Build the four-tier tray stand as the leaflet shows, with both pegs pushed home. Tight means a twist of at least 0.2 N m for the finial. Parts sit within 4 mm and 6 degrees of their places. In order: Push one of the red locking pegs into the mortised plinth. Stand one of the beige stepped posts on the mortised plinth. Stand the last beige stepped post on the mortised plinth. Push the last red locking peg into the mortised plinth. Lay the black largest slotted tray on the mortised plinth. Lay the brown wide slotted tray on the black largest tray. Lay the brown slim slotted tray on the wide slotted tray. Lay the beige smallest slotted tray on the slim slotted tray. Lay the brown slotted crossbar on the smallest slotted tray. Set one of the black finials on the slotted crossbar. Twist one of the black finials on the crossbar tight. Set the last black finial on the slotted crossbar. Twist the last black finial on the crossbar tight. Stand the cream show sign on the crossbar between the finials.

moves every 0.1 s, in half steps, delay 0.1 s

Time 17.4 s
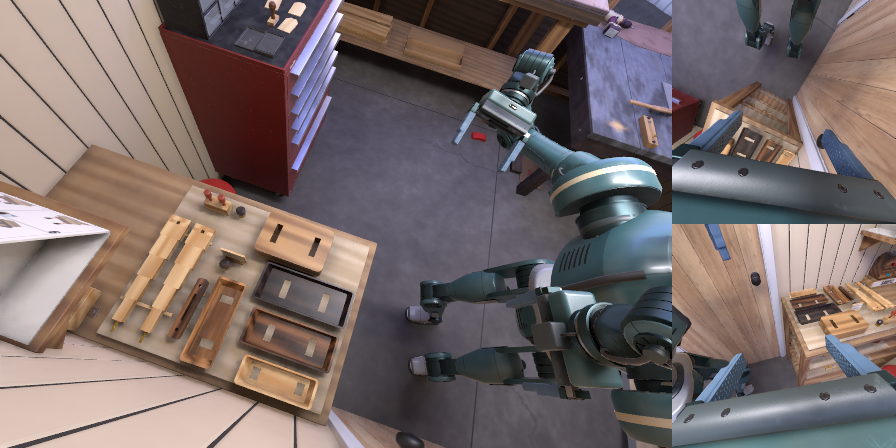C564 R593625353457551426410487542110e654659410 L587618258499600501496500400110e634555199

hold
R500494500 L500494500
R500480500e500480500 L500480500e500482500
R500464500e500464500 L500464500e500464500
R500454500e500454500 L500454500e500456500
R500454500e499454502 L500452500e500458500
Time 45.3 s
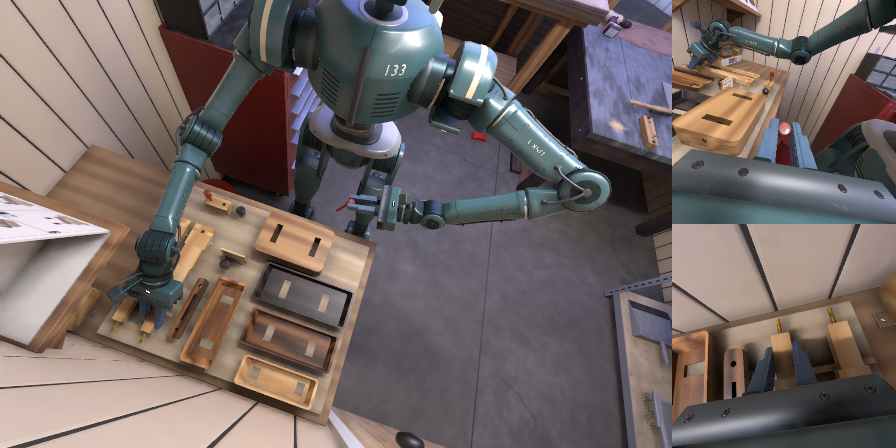C564 R414701272481576438404501529023e431659380 L527673349405521522522500597016e641618334

R506468500496498501500
R515458502495496504500
R530452504490492507500
R543446506482488509500
R555442509478484511500
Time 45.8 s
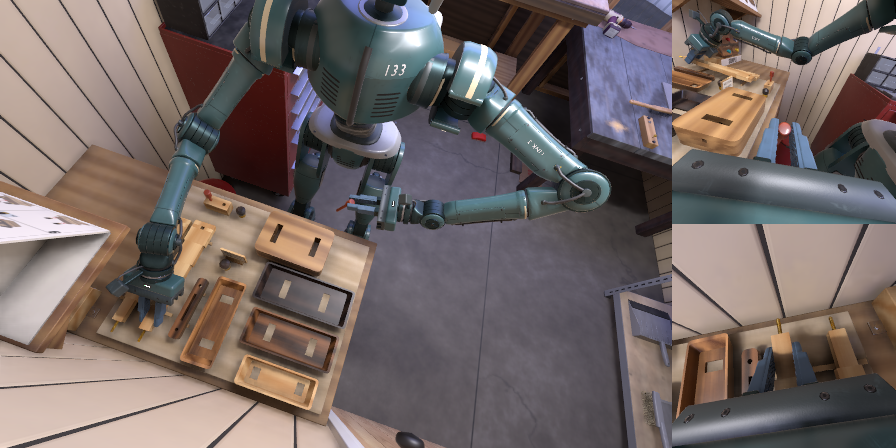C564 R417692272481572433403499526023e429659383 L527673348405521522522500597016e641618334

R559440510474480512500e495520539
R562438511473476508500
R556436515474472505500
R553432516476470505500
R549432517476470503500
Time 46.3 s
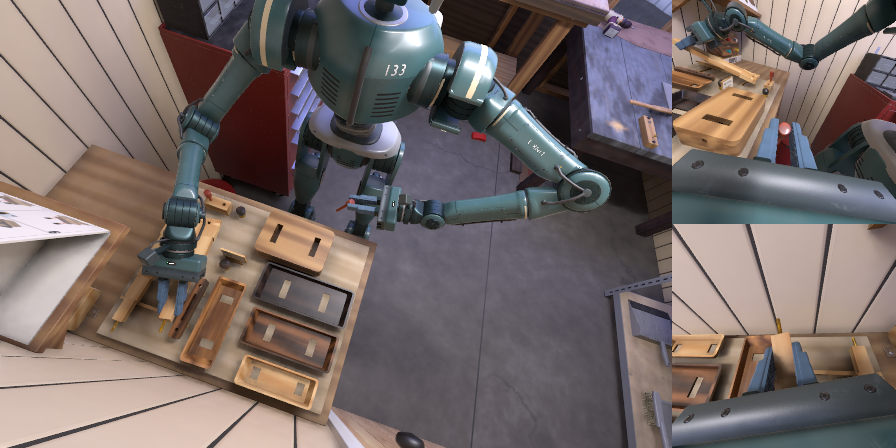C564 R433675276491553416400495507023e426663394 L527673348405521522522500597016e641618334

R545432520477468498500
R547434524478468496500
R545434526480468495500
R546434528479468493500
R548436530481466493500
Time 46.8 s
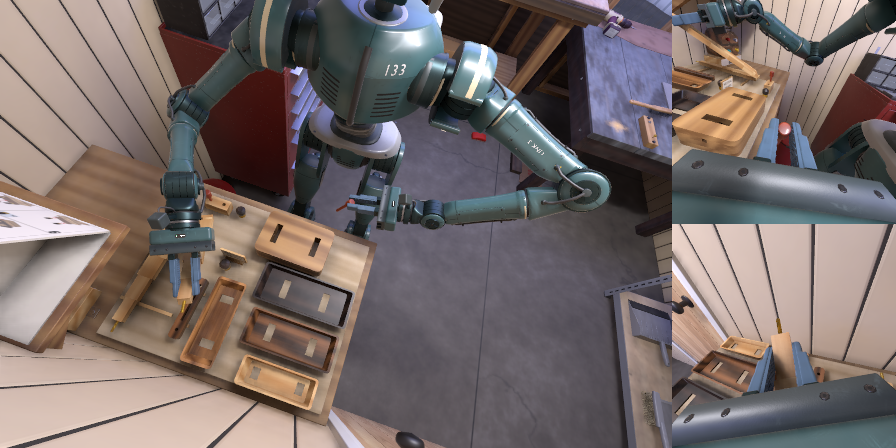C564 R446657282518533407402495480023e418659403 L527673349405521522522500597016e641618334

R551438531483466490500
R551438533483466490500e466454518
R552442535482468489500
R555442538482468487500
R557446540482468487500
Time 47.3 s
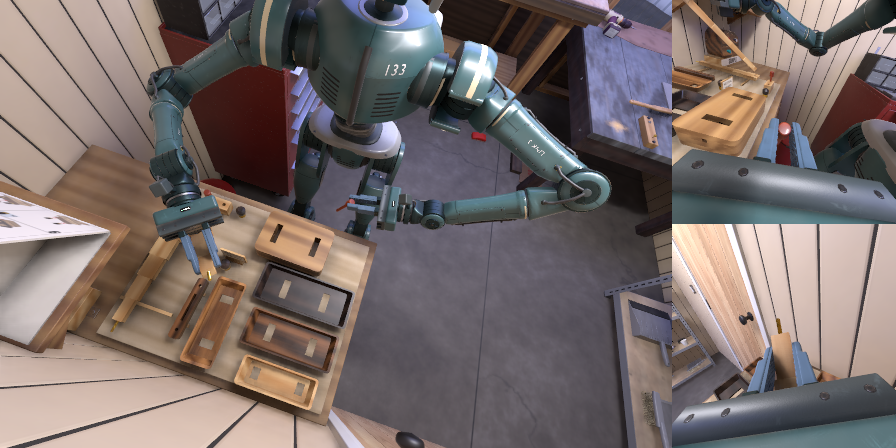C564 R459640291547514413412497452023e410648408 L527673349405521522522500597016e641618334

R562448542481466485500
R564450542483468484500
R565454544482470482500
R565456546482470480500
R565462544482470480500
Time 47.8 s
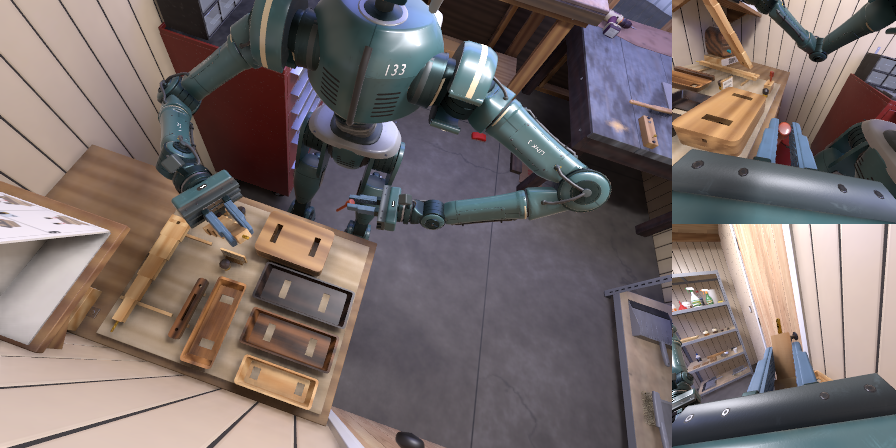C564 R477625304572489432431499428023e418659407 L527673349405521522522500597016e641618334

R564466542482472480500
R566474539483474478500
R566480539485474475500
R562488536486476473500
R559494531485478471500
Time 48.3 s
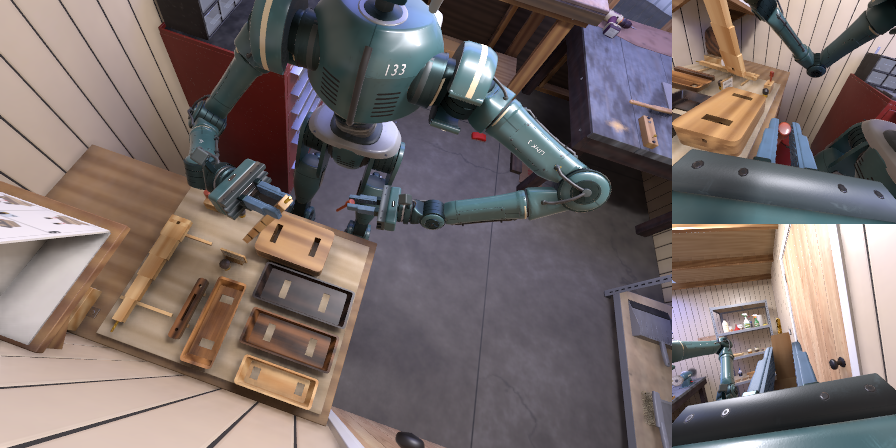C564 R493618314581466453449498414023e431671404 L527673349405521522522500597016e641618334

R555502526485480471500
R550508523488482472500
R540510517491486476500
R532510511494488479500
R523510508496490485500
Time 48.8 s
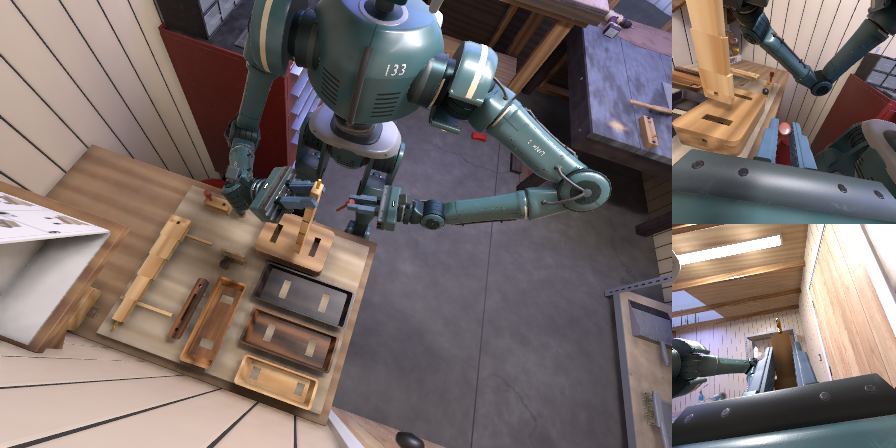C564 R507618321574439473465499406023e457683403 L527673349405521522522500597016e641618334

R514508504497494490500
R507504502
R502500501499500498500
hold
hold
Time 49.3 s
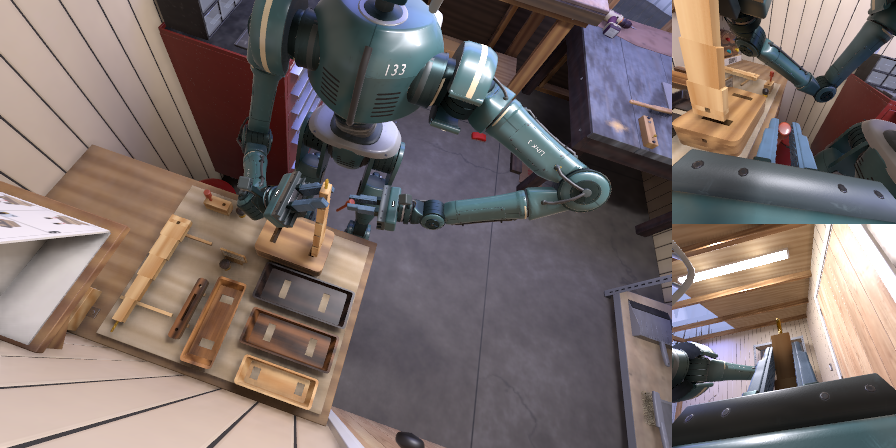C564 R509620322571433476468500405023e461684403 L527673349405521522522500597016e641618334

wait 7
R500502500
R500504500501500502500
R498504501
R499506502502500501500
R499510502502498501500
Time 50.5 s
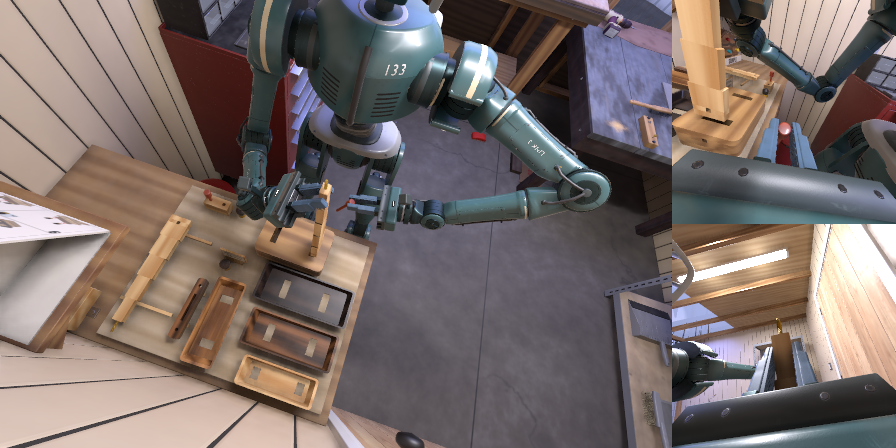C564 R509620322571434476468500405023e460684403 L527673348405521522522500597016e641618334

R501510502501498502500
R500510500501500502500
R500512500
R500512500
R500510500
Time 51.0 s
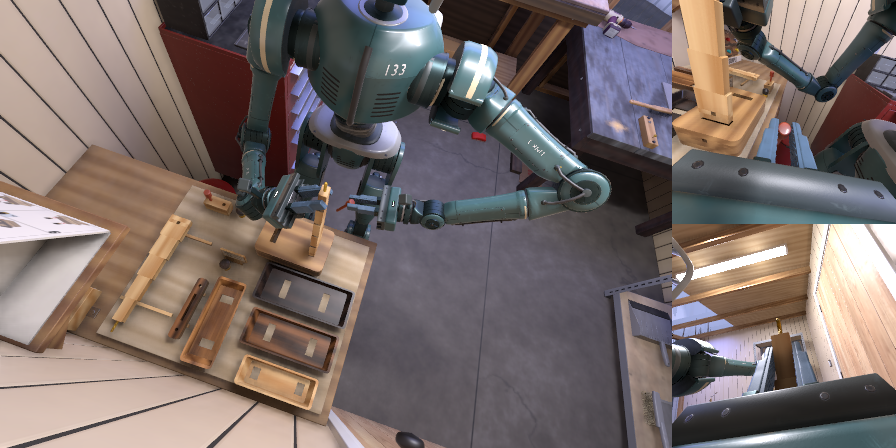C564 R509623322572435476469500405023e459684405 L527673348405521522522500597016e641618334

R500510500
R500512500
R500512500
R500510500
R500510500
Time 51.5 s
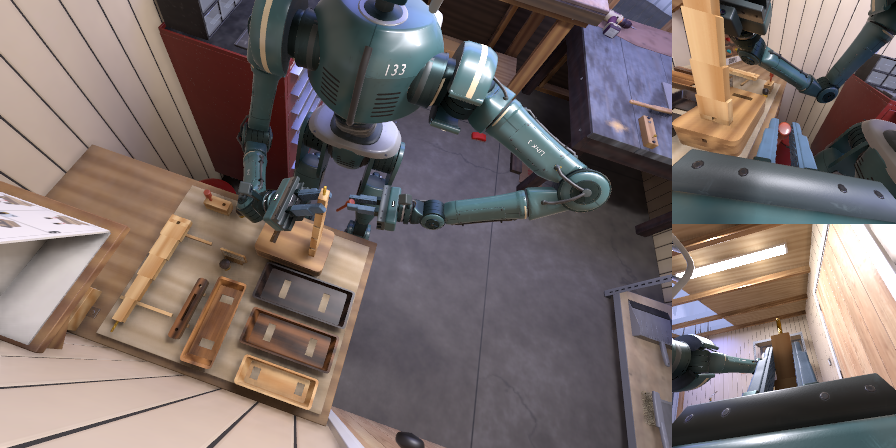C564 R509626322572435476468500405023e460684406 L527673349405521522522500597016e641618334

R500512500
R500512500
R500510500
R500510500
R500510500
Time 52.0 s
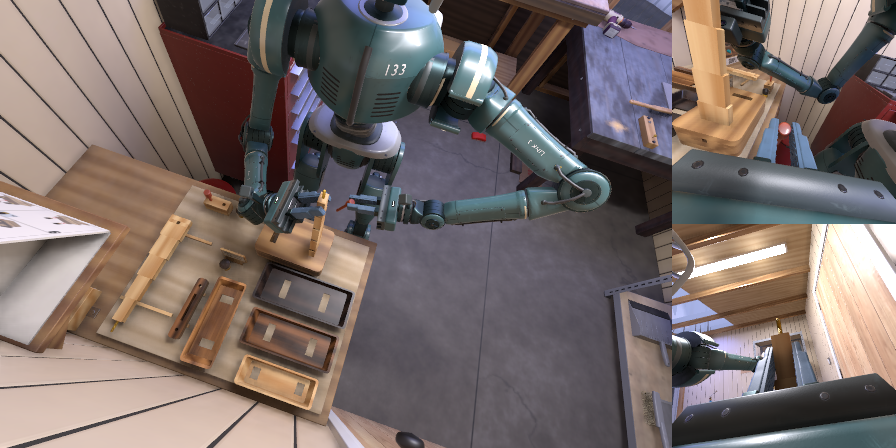C564 R509629322572435476468500405023e461685407 L527673348405521522522500597016e641618334

R500512500
R500512500
R500510500
R500510500
R500512500
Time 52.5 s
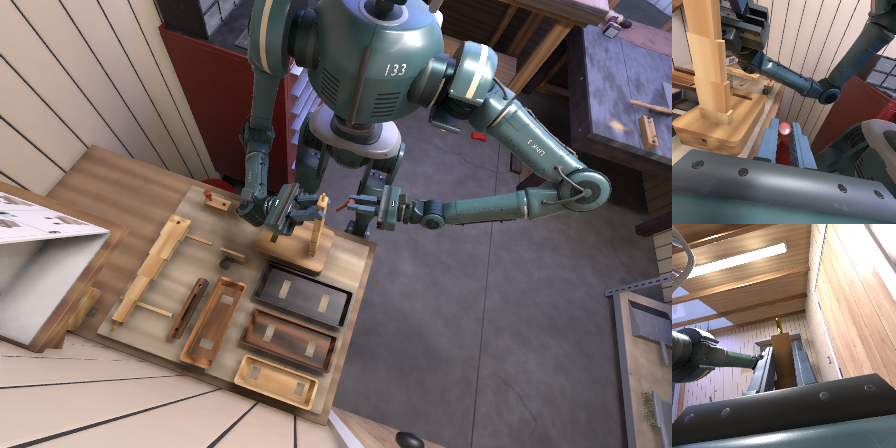C564 R509632322572435476468500405023e462685407 L527673349405521522522500597016e641618334

R502516499
R502518499
R499500498
hold
hold
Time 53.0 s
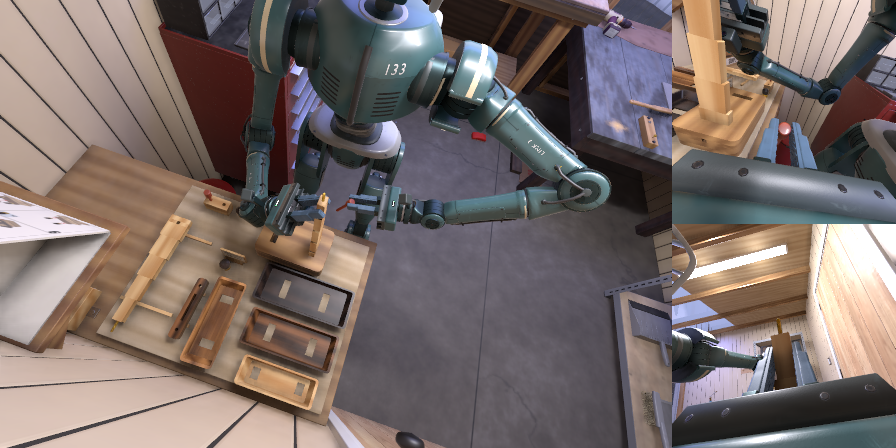C564 R509632322572435476468500405023e462685407 L527673348405521522522500597016e641618334

hold
hold
hold
R500500500501500502513
hold
hold
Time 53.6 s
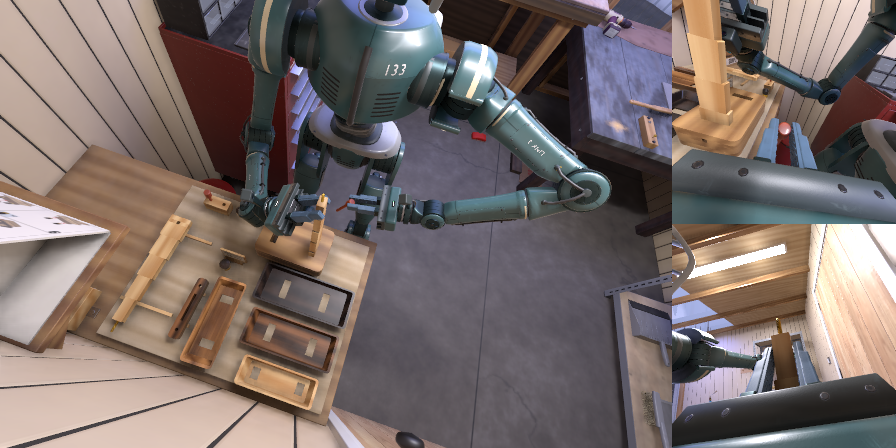C564 R509632322572435476468501405031e462685407 L527673349405521522522500597016e641618334

hold
R497500503
R489500505
R478502504
R468506503504502501500
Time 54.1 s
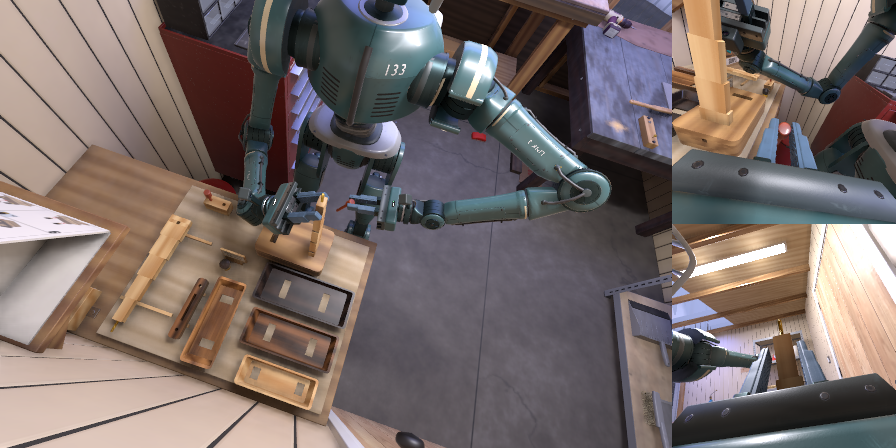C564 R507632323572435476468500405036e461685408 L527673349405521522522500597016e641618334

R459512502510506505500
R453518497515510508500
R449526488520514511500
R446534480525516514500
R446536478525518516500
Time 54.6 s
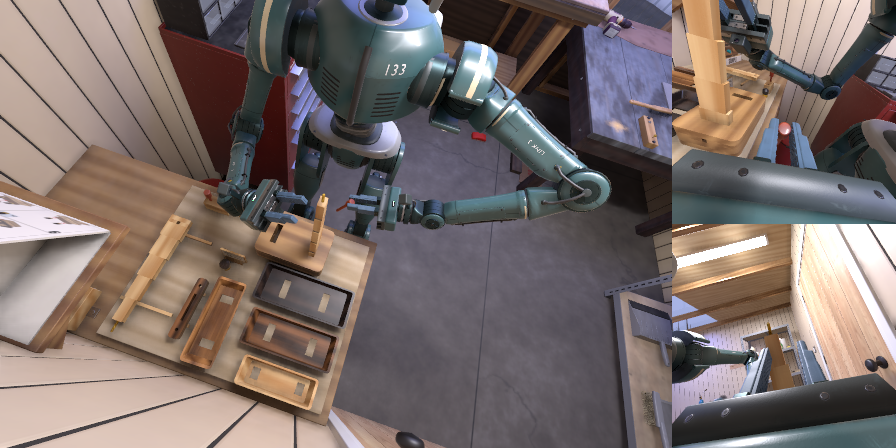C564 R495637321574445461460510409036e453684414 L527673349405521522522500597016e641618334

R444538479528520517500
R444538479530520516500
R441538477529520514500
R441536477527520515513
R442536479527520515500
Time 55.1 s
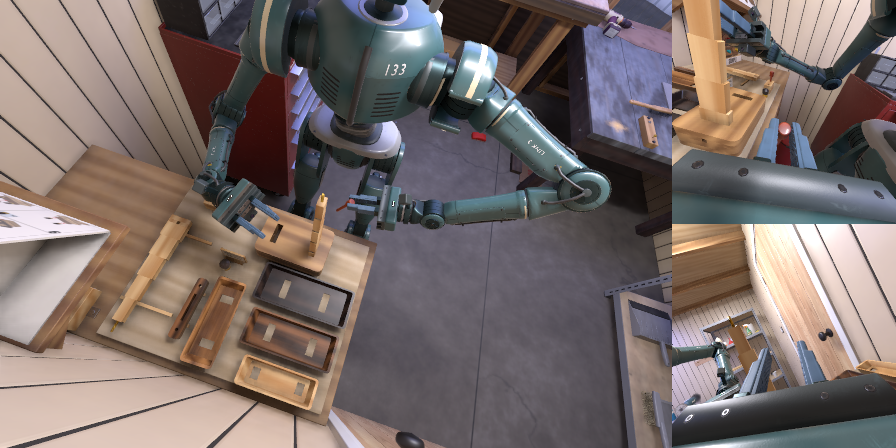C564 R480648315571469437442526422036e438678423 L527673349405521522522500597016e641618334

R440536480527520515500
R441536482529520514500
R441536482530520516500
R438536480528520517500
R439538482527518515500
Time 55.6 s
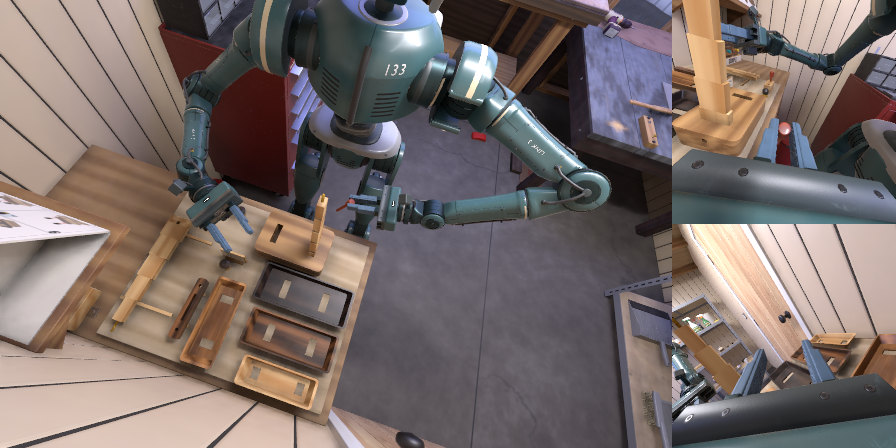C564 R463659310559502419424534445049e418662428 L527673349405521522522500597016e641618334

R441538482529520514500
R441538482529520514500
R439538482529520514500
R437540485529520514500
R433540486529520514500e471428471
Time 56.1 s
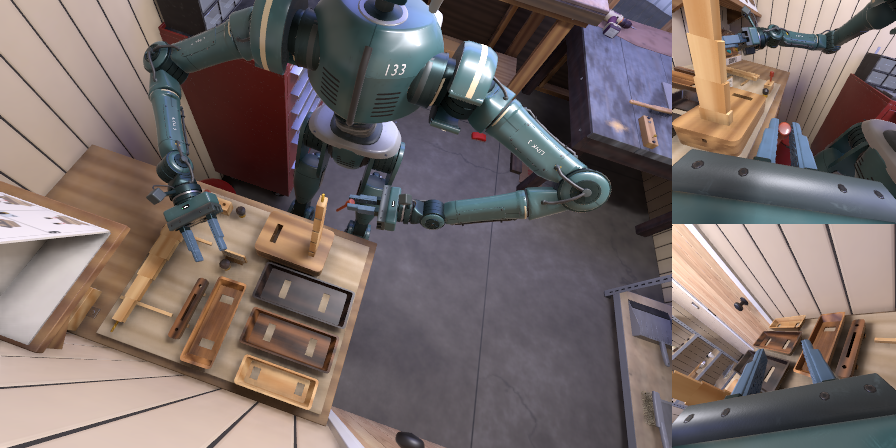C564 R446669305542531415411534469049e404639423 L527673348405521522522500597016e641618334

R435542485529520513500
R435540483529522514500
R437538485531522514500
R437534485529522514500
R437534485529520514500
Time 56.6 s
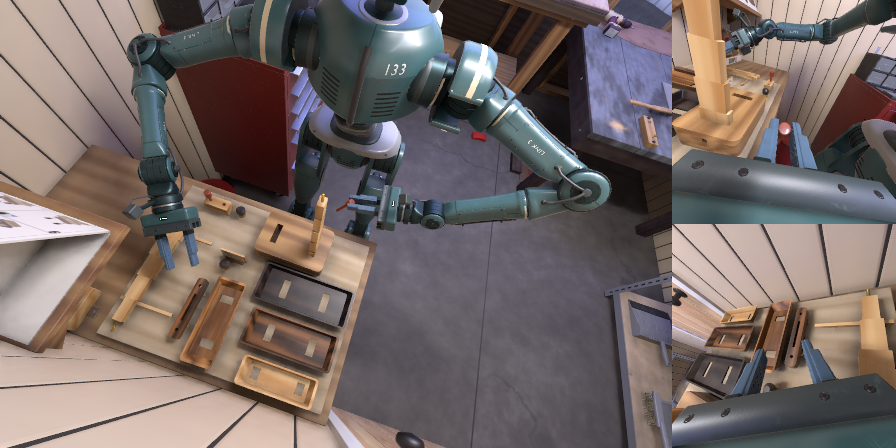C564 R431679301523555420404528492049e402635418 L527673349405521522522500597016e641618334

R437532485529520513500
R437528485529520513500
R439526484529520514500
R442524486529518513500
R444522487526516511500
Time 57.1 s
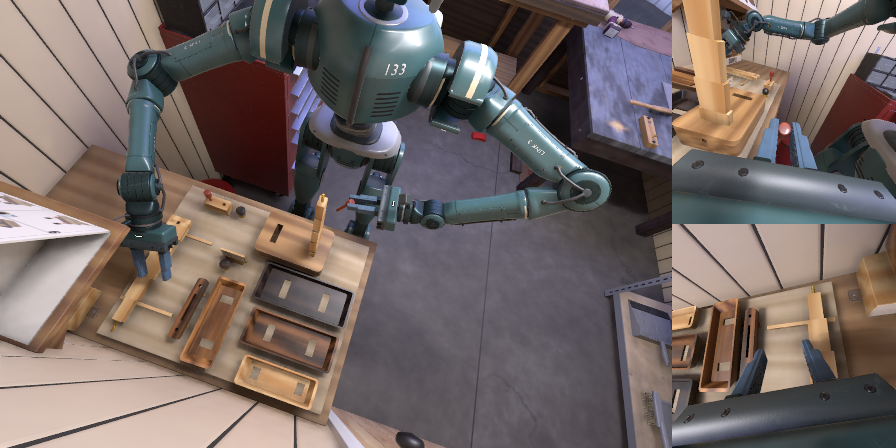C564 R414687296501577436402514516049e405637407 L527673349405521522522500597016e641618334

R451518489522514512500
R460512491520514511500
R471508494514510506500
R480506495510506505500
R487504498507504502500
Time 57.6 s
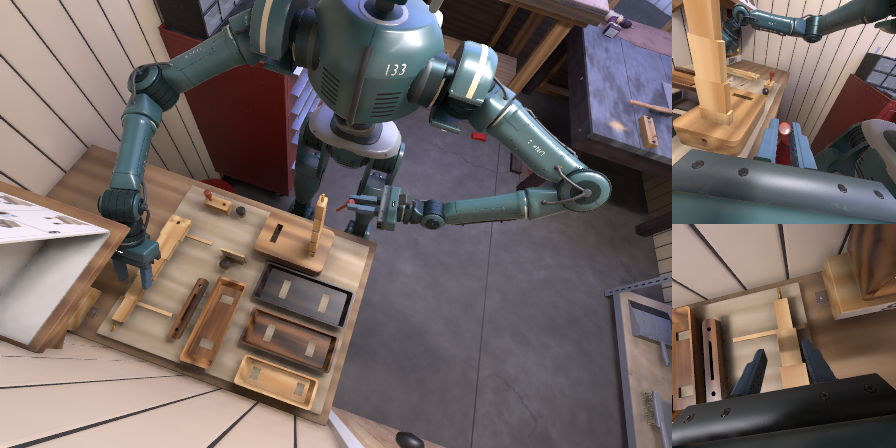C564 R403691294487586451404502528049e408637396 L527673348405521522522500597016e641618334

R494502500502502501500
R498500501
hold
hold
hold
R499504498
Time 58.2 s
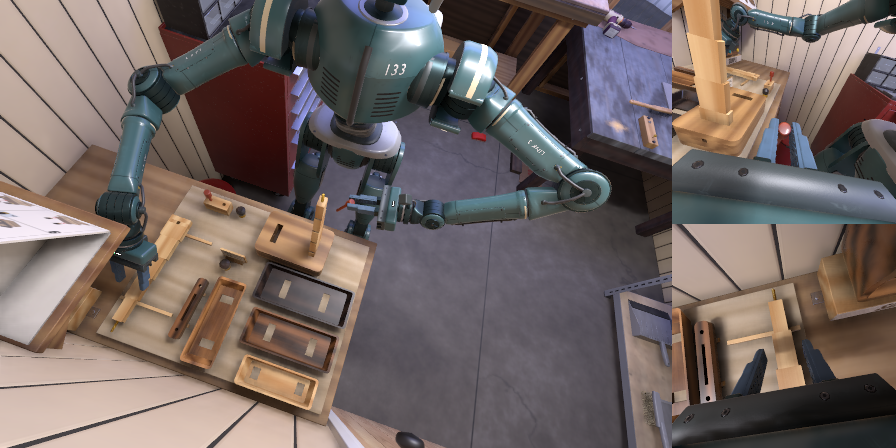C564 R402691294486587453404500529049e409637394 L527673348405521522522500597016e641618334

R498510494
R500518492
R499522490498500499500
R499526488
R497526488
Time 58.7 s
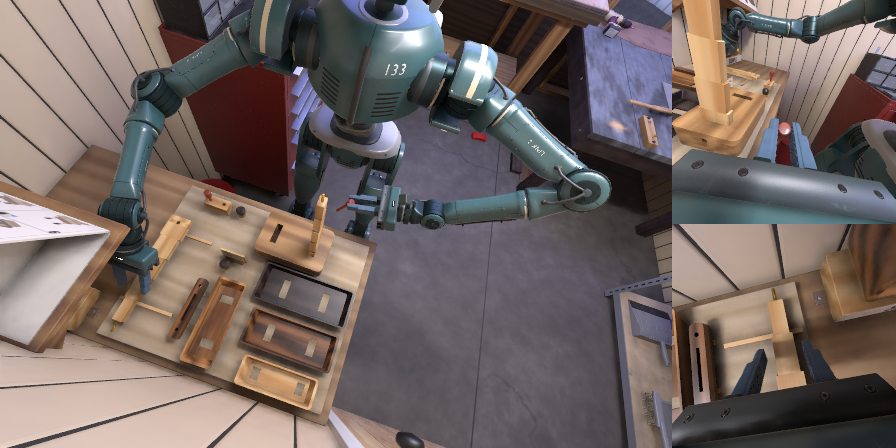C564 R401695292486587452404501529049e410639393 L527673348405521522522500597016e641618334

R497524490
R497522490
R498518492
R498512494
R499506496
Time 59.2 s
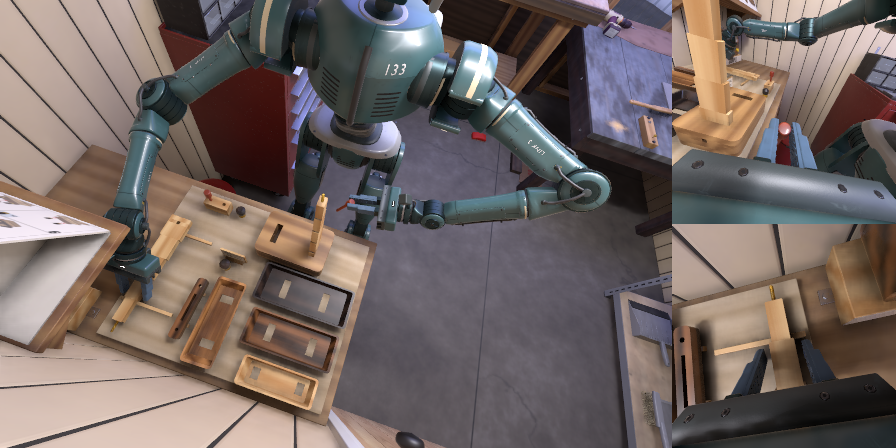C564 R401702289486587452404501529049e413641389 L527673348405521522522500597016e641618334

hold
R500500500
R500500500500500500460
R500500500500500500460
R500500500500500500460
R500500500500500500464
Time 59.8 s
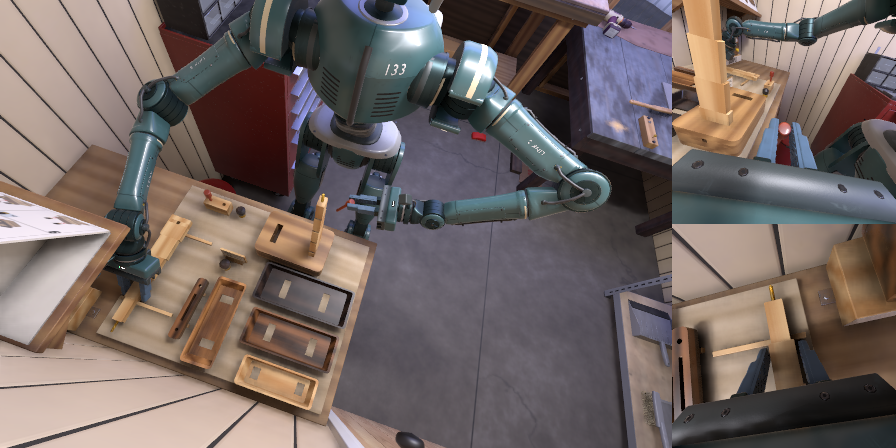C564 R401702289486587452404501529036e413641389 L527673349405521522522500597016e641618334

hold
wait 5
R500492500
R501482502
R504470505499498498500
R506464515497494497500
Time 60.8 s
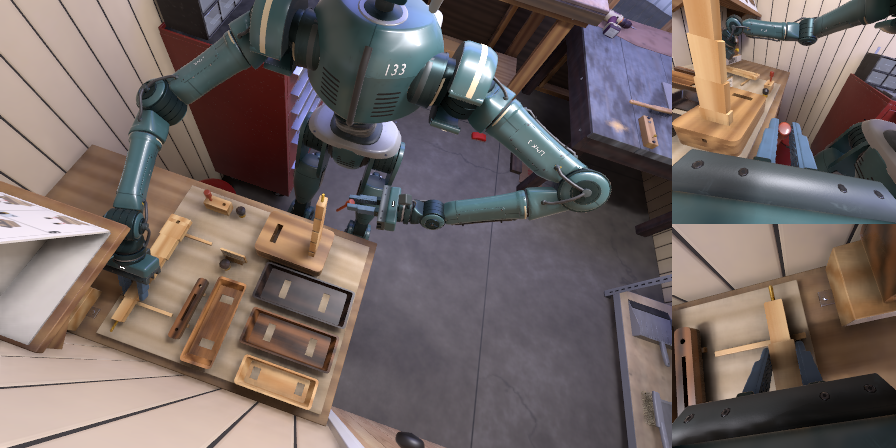C564 R401700289486587452404501529031e412641389 L527673348405521522522500597016e641618334

R513462530490490495500
R520462542485486490500
R528462554480480487500
R534462561477476486500
R539458562477476486500
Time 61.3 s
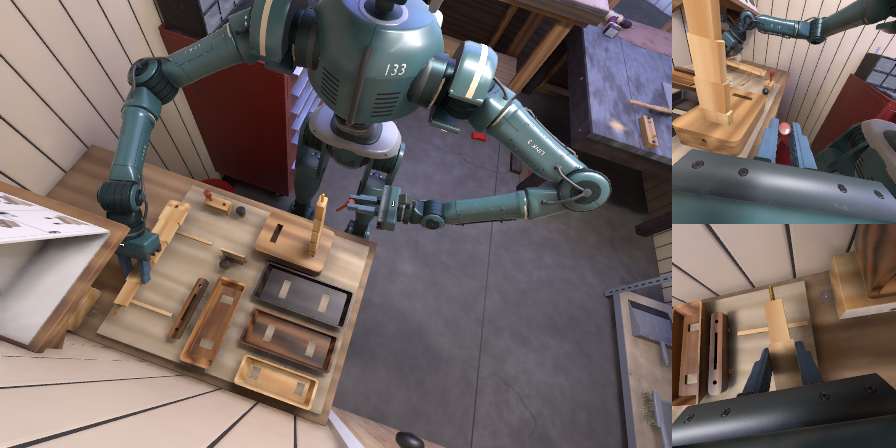C564 R406689300500580440402512516031e404636410 L527673348405521522522500597016e641618334

R539452557477476484500
R544446552475474484500
R546442545475474484500
R548434538475476484500
R553424531474476483500
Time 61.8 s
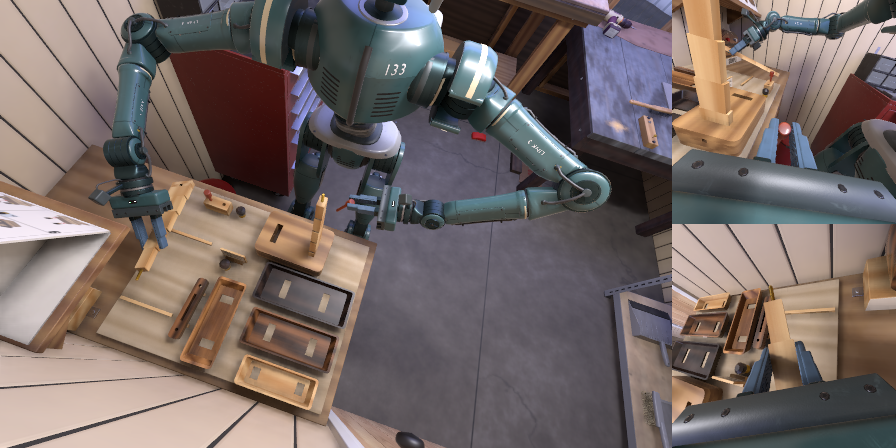C564 R416677313523565427403525492031e400627427 L527673349405521522522500597016e641618334

R557418523474476483500
R559414516475476484500
R561410509475476484500
R564408506474476483500
R566414504474476483500
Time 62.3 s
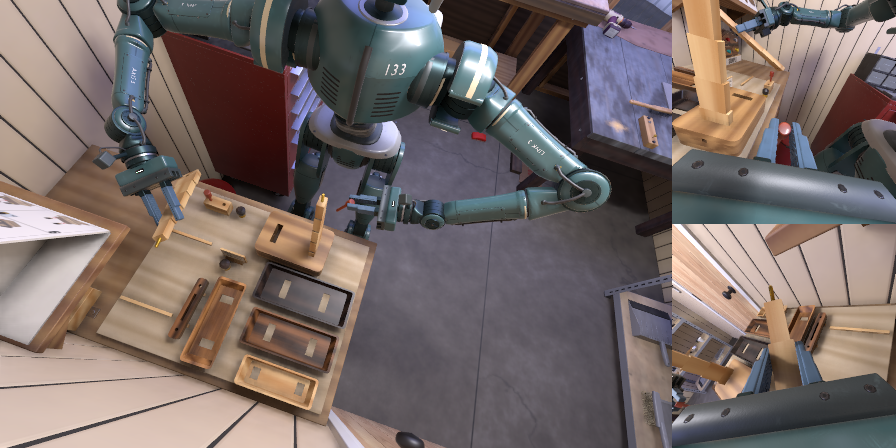C564 R431654319547541422412534466031e400619436 L527673349405521522522500597016e641618334

R566418504474478483500
R568424503472478483500e500514492
R566434506472478483500
R565446508472480483500
R563458511472480483500
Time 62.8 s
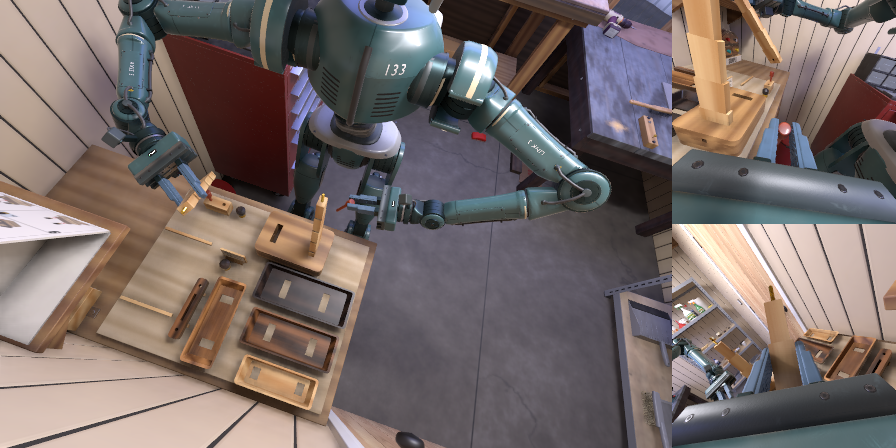C564 R449633320567513427428534440031e400621435 L527673349405521522522500597016e641618334

R563472515472480483500
R559484518472480483500
R558494521472480483500
R556502519471482486500
R551510519471482486500
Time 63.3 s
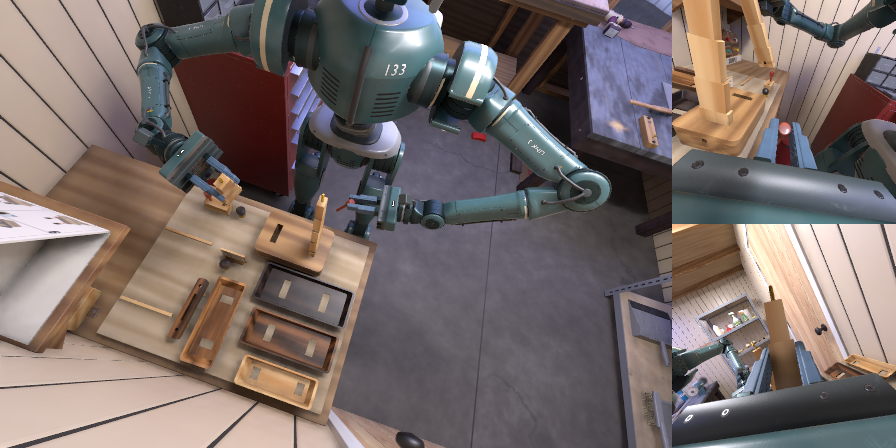C564 R467626325580481443447524419031e406643429 L527673349405521522522500597016e641618334

R551514519473482485500
R548516515473482485500
R546518514473484487500
R536516510476486490500
R529514508481488493500
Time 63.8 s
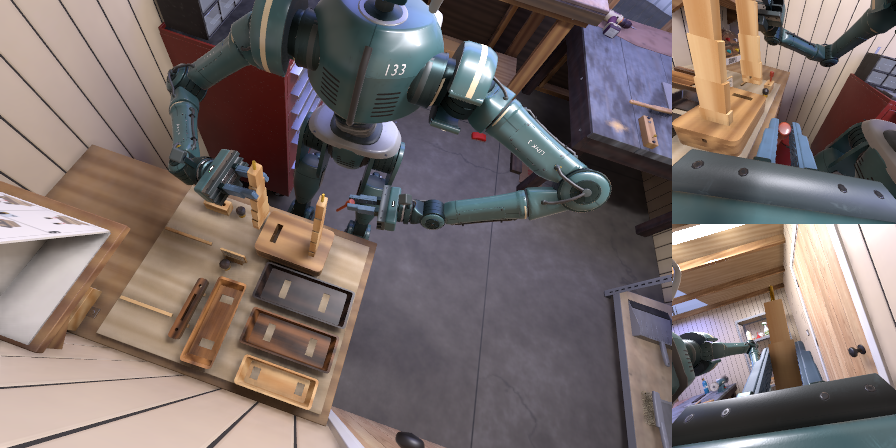C564 R480630330583457463463507408031e418662421 L527673348405521522522500597016e641618334

R520508505486492494500
R513506502493496496500
R507504502498498499500
hold
hold
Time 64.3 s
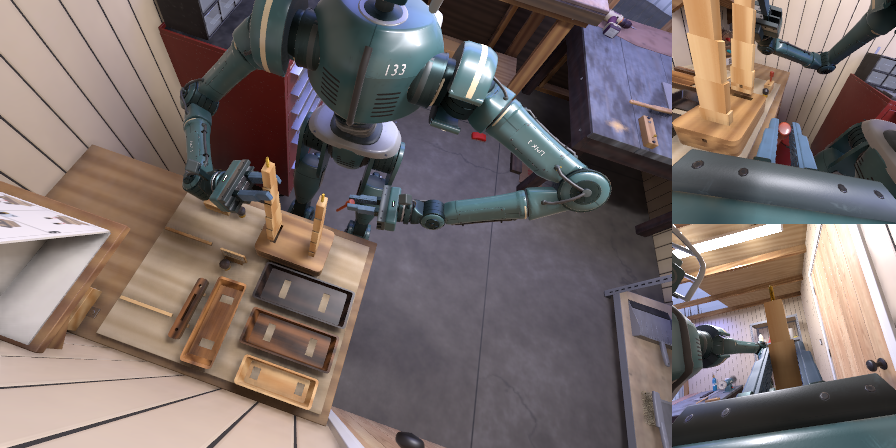C564 R484631331582451472468500405031e422666418 L527673348405521522522500597016e641618334

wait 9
R500502500
R500506500
R502508499499498498500
R502510499
R500510500
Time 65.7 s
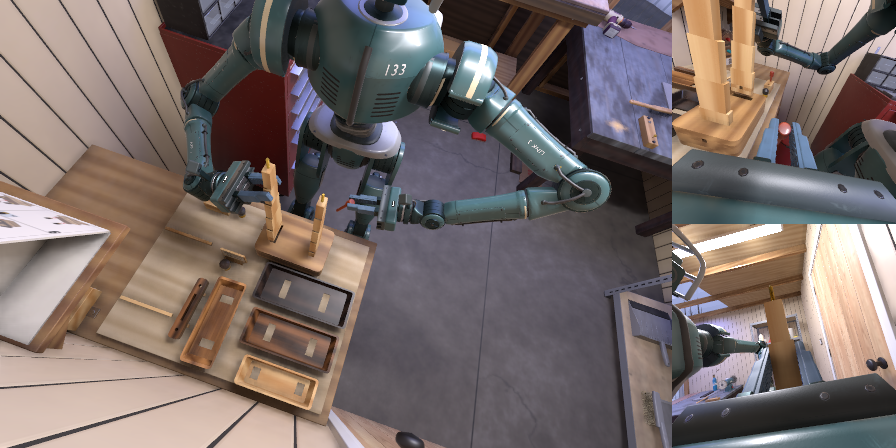C564 R484632331582450472468500405031e422666418 L527673349405521522522500597016e641618334

R500510500
R500510500
R500512500
R500512500
R500512500
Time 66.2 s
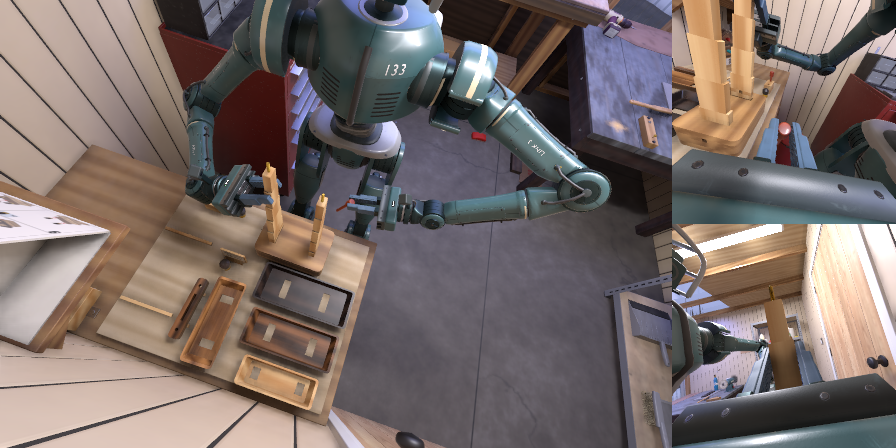C564 R484635331582450473469500405031e423667419 L527673348405521522522500597016e641618334

R500510500500500500500
R500510500
R500510500
R500512500
R500512500
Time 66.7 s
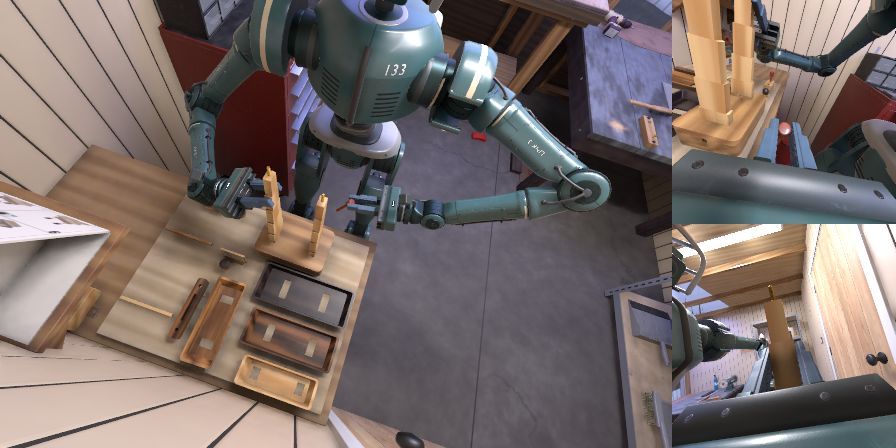C564 R484638331582450473469501405031e424668419 L527673349405521522522500597016e641618334

R500512500
R500512500
R500512500
R500510500
R500510500
